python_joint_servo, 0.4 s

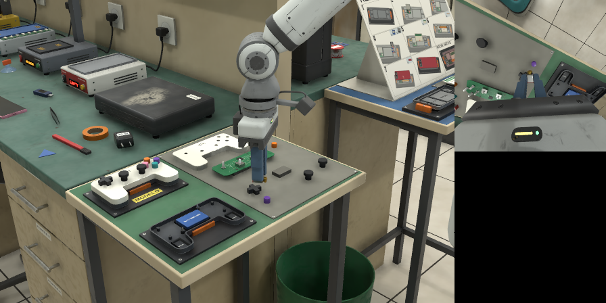R joints -53 36 98 0 47 12, 396 446 58, 0 -1 -100, -66 75 0, 14. Torso joints 499. Camera -395 972 569, 78 -45 -44, -51 -86 -3
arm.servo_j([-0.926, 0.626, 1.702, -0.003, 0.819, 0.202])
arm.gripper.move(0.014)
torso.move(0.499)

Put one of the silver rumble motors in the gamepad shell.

arm.servo_j([-1.057, 0.727, 1.533, 0.003, 0.881, 0.837])
arm.gripper.move(0.008)
